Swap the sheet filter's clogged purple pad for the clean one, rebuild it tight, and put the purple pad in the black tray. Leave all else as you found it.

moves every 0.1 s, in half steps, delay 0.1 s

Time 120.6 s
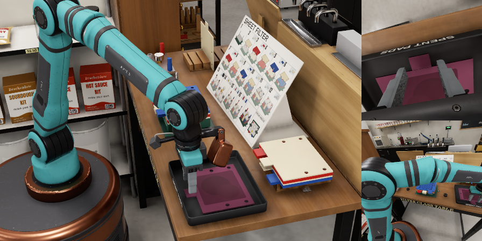C531 R496714520500600500477500597048

R483390578
R481410599
R480428616
R479444628
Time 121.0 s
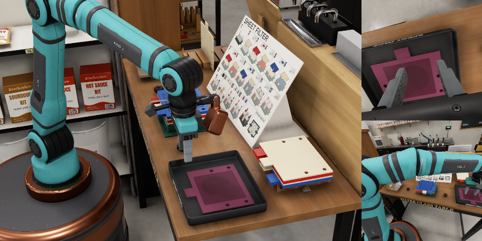C531 R493697533500600500477500597048

R477450632
R478454633
R478456633
R480458635
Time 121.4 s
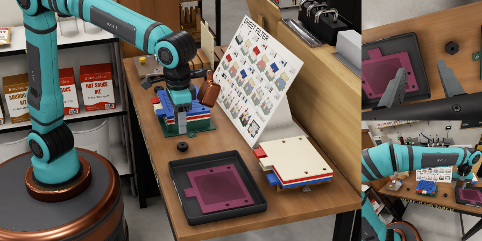C531 R490689554500600499477501597048

R480460635
R480464638
R480466638
R480470638
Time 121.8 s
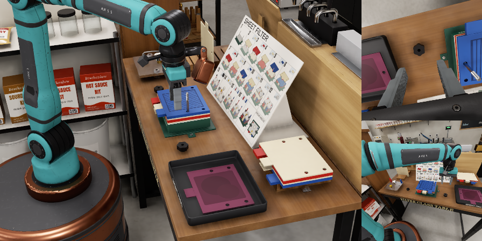C531 R487683577500600499477501597048

R482474638
R482480638
R484482639
R482486641
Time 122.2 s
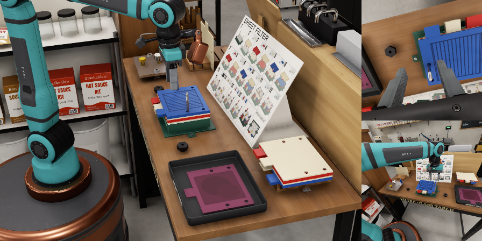C531 R484679599500600499477501597048

R483488642
R483490642
R485490641
R485492641
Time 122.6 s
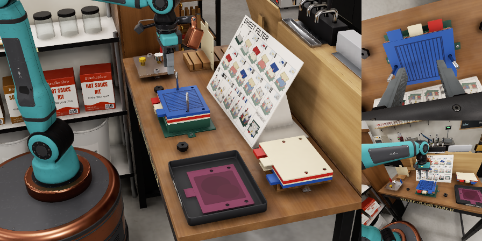C531 R482678622500600499477501597048

R485490641
R485490641
R485490641
R485490641
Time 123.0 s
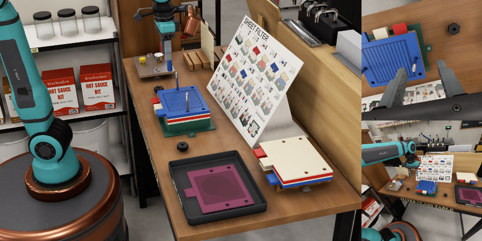C531 R479676645500600499477501597048

R488492641
R496492641
R505492642
R518492641
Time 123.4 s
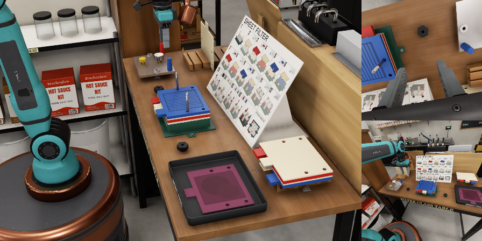C531 R478675668500600499477501597048

R528494638
R542494633
R555494630
R568494624
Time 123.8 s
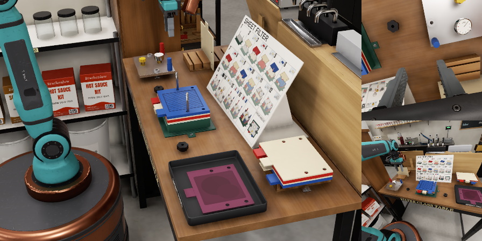C531 R483674690500600499477501597048

R579496617
R591496609
R598498603
R602498592
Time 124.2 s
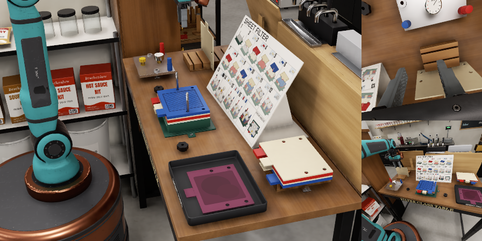C531 R496674709500600499477501597048

R598498582
R582498564
R562498547
R537498527
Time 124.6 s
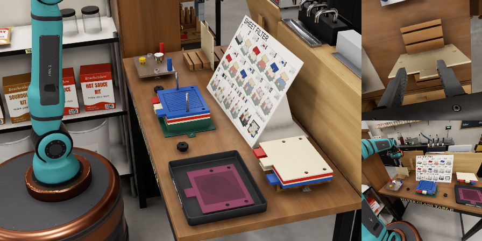C531 R511674723500600499477501597048

hold
hold
hold
hold
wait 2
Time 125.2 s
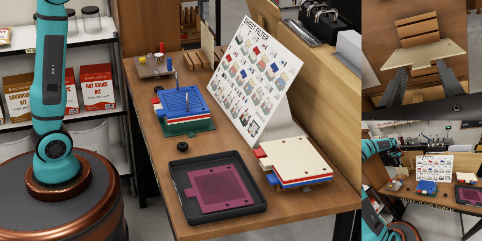C531 R514674725500600500477500597048

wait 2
R506512498
R510528496500502500500
R513538497
R510540499
R504536499
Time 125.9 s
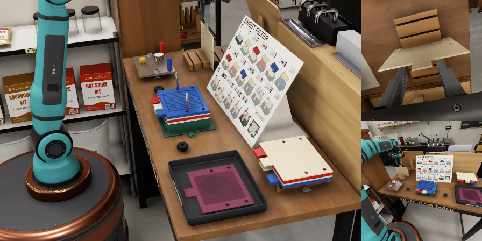C531 R516678725500600500478500598048

R502532499
R499522498
R499510498
hold
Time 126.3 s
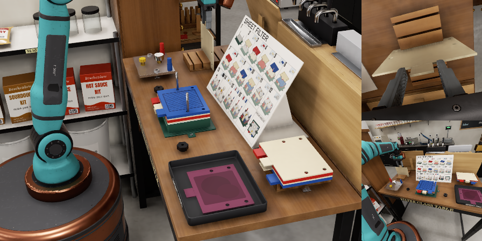C531 R517683725500600500478500598048

hold
hold
R499498498500500500460
R499498498500500500460
R499498498500500500461
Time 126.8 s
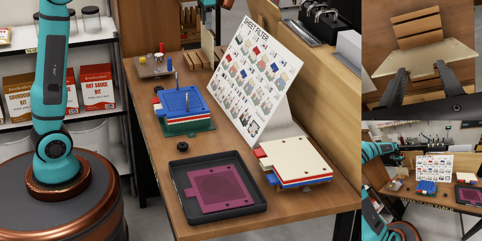C531 R517684725500600500478500598039

hold
R497490500
R497474500
R497460500
R499452498
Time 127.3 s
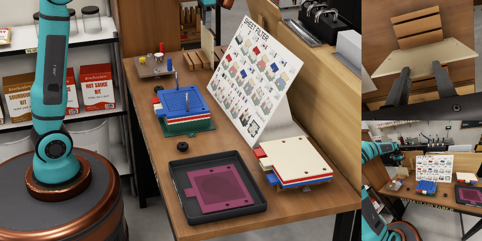C531 R517683725500600500478500598035

R500458500
hold
hold
hold
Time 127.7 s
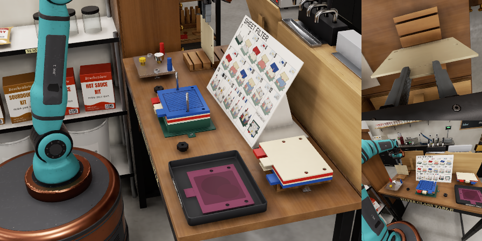C531 R517676725500600500478500598035

hold
R496498498503500492500
R495502497504500483500
R492504497508500472500
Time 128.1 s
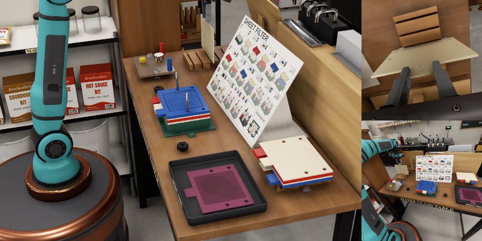C531 R517676725502600500478500598035

R489506496508500464500
R487508498510500457500
R487508498510500454500
R487508498510500451500
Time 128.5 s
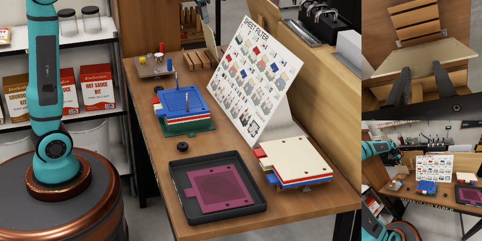C531 R515678724522598505478500598035

R486510496510500451500
R483518496511498455500
R479526494508498464500
R467538492504500483500
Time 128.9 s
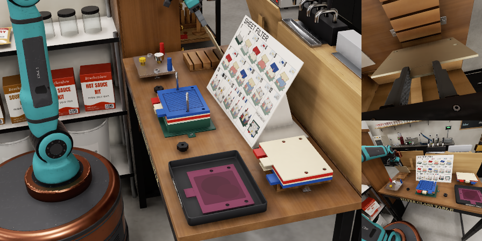C531 R513681724546588510478500598035

R451544490498500504500
R441550488496500520500
R438556487494500532500
R441562488492500536500
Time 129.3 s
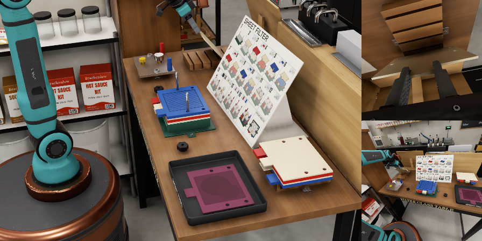C531 R506687722546588510478500597035

R446566486492500536500
R448570487492500536500
R453572488492500536500
R460574490490500538500
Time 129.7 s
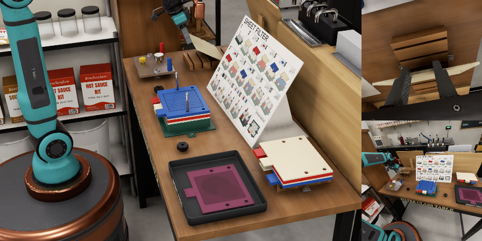C531 R497698720530595507478500597035

R464574492490500538500
R471570494493500535500
R476564494494500532500
R483554496494500527500
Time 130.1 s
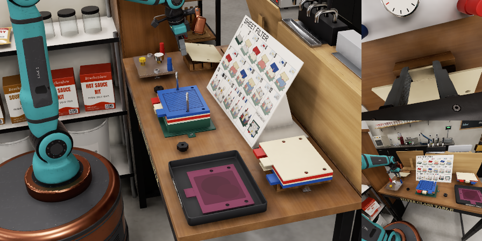C531 R492709719512599503478500597035

R489544496496500522500
R492528497498500515500
R495514497498500510500
hold
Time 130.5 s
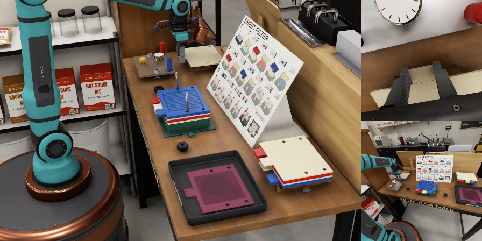C531 R491716719502600501477500597035

hold
hold
R499476498
R496450498
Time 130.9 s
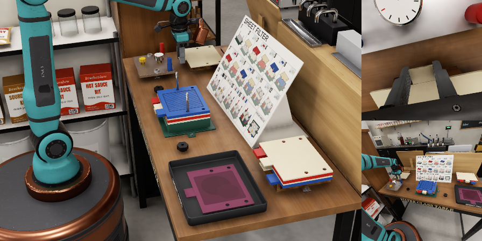C531 R490717719501600500477500597035

R492416497
R479394492
R453392480
R424402465
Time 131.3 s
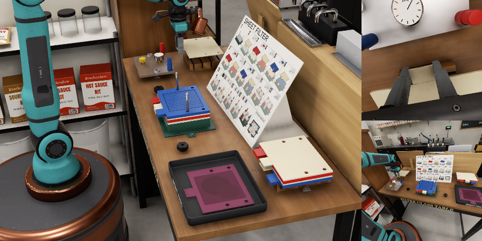C531 R489704718500600500478500597035

R400420449
R389436437
R395450419
R410458403
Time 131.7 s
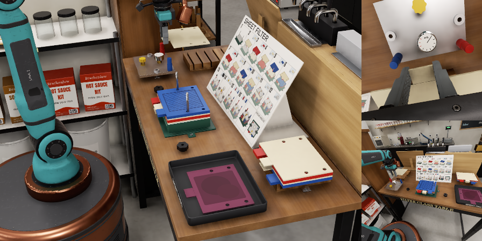C531 R473691710500600500478500597035

R435468384
R459478371
R484486360499500498500
R500492357
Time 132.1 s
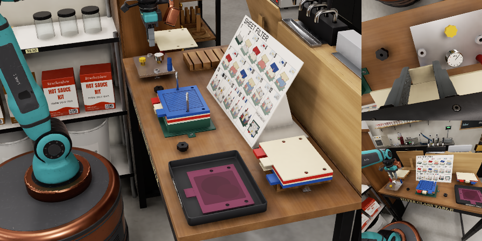C531 R463686691500600501478499597035

R510496353
R513496353
R514496352499500498500
R515496354
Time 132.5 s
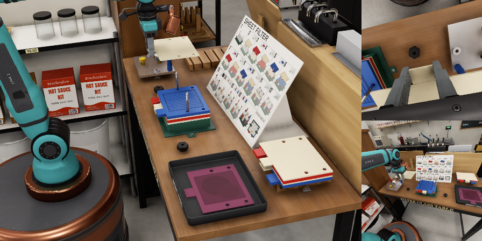C531 R464685667500600501478499597035

R515496354
R515496354
R514496352497500497500
R514498352
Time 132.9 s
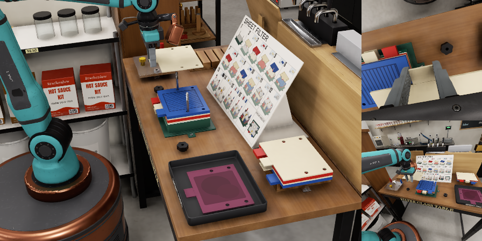C531 R467685644501600502478498597035

R515500356
R513504366
R511516394
R506524425
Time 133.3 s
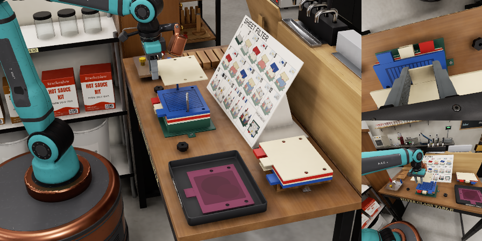C531 R469685621502600502478499597035

R504522459
R501512480
hold
hold
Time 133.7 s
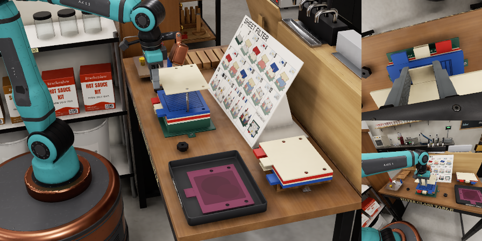C531 R470688614502600501478500597035

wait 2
R498504501
R498508501
R498510501
R497510500
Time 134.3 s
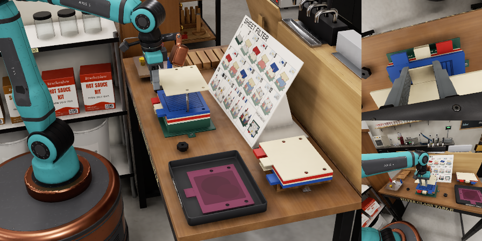C531 R470690614502600501478500597035

R497512500
R497512500
R498512501
R498512501
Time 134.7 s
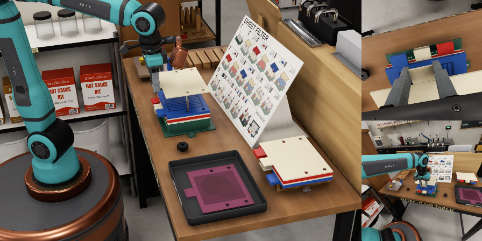C531 R470692614502600501478500597035

R497512500
R497512500
R499512498
R500512500
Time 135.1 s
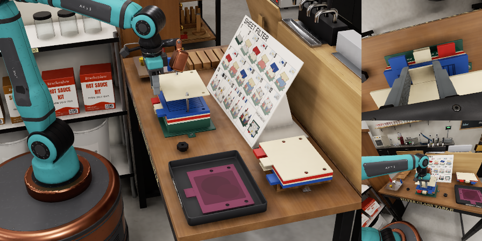C531 R470694614502600501478500597035

R500512500
R498512501
R497512500
R497512500
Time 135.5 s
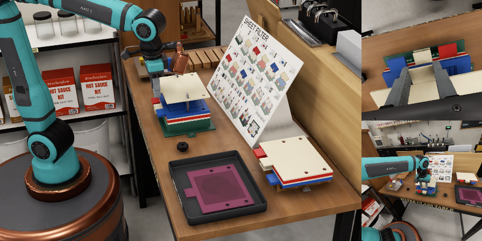C531 R471697614502600501478500597035

hold
hold
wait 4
R497498503
hold
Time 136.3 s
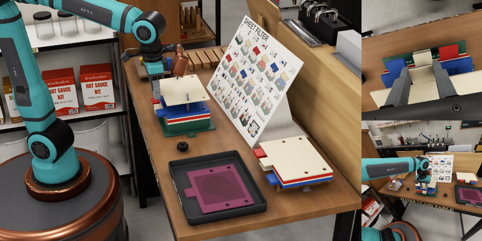C531 R471698614502600501478500597035

hold
hold
hold
R497514500
R497530500
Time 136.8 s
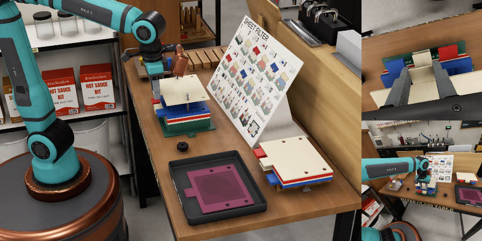C531 R470698614502600501478500597035

R497542500
R498542501
R498536501
R498526501
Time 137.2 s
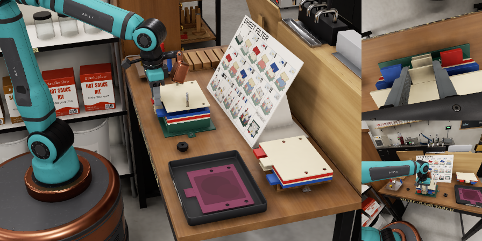C531 R470705614502600501478500597035

R497516500
R497506500500500500510
R497500500500500500507
hold
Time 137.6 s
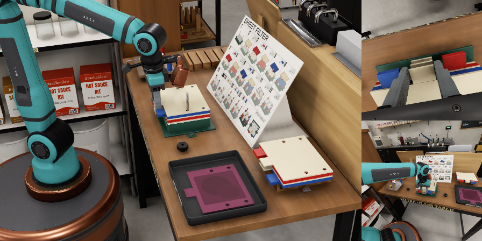C531 R470708614502600501478500597045

hold
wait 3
R498474501
R500450497
R507426478
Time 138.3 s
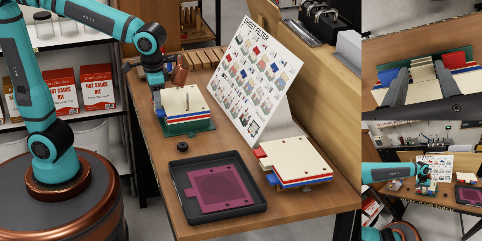C531 R470706614502600501478500597042

R516420454
R529438421
R541460395
R549480377
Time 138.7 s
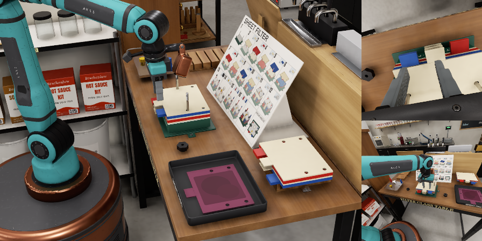C531 R474695606502600501478500597042

R551488370
R551492367
R553492369
R557492371
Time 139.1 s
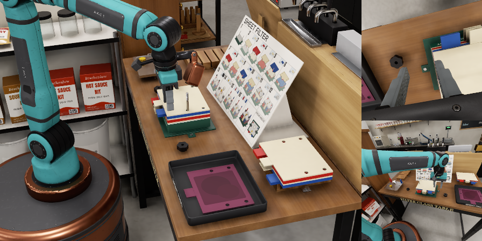C531 R483693585501600501478499597042

R559494374
R570496380
R581500389
R594504401
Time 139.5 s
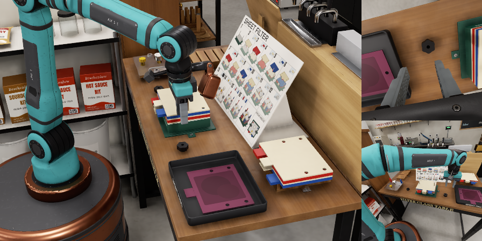C531 R493692565501600501478499597042

R606508415
R618514431
R625518446
R630520463498500501500
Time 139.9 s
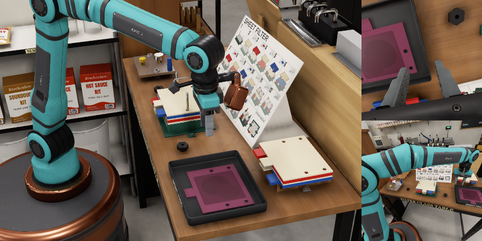C531 R512694551501600501478499597042

R632522478
R631522486
R622522491
R601518494
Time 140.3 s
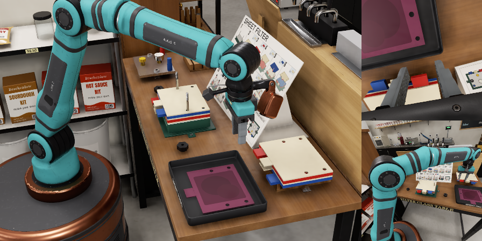C531 R534698547500600501478499597042

R573512495
R541506498499500498500
hold
hold
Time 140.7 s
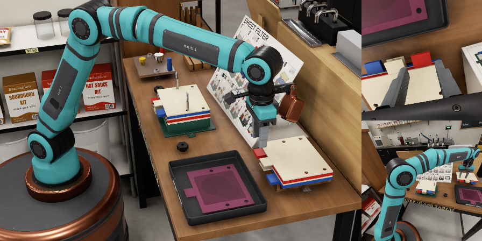C531 R546700546500600500478500597042

hold
R498496501500500500500
hold
hold
R497514500
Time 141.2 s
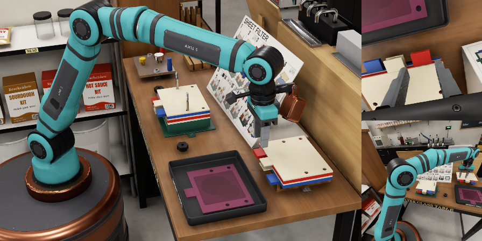C531 R546700546500600500478500597042

R497532500
R497544500
R498544501
R497538503
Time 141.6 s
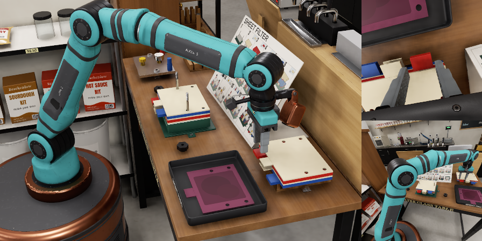C531 R546706546500600500478500597042

R498532501
R496522501
hold
hold
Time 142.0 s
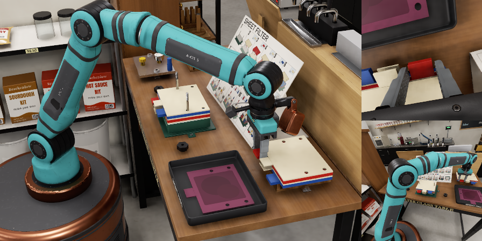C531 R546711546500600500478500597042

R498496501
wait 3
R497496500500500500460
R497496500500500500460
R497496500500500500460
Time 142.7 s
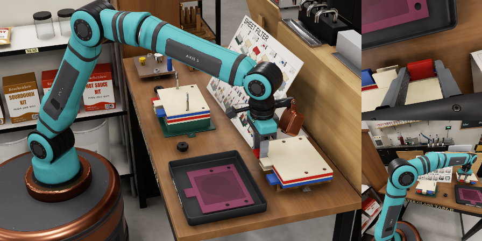C531 R546712546500600500478500597042

R498496501500500500490
R498496501500500500490
R498486501500500500490
R498474501
R498458501
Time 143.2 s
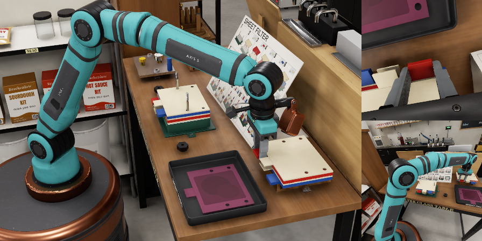C531 R546711546499600500478499597035

R496450501
R496458501
R497472500
hold
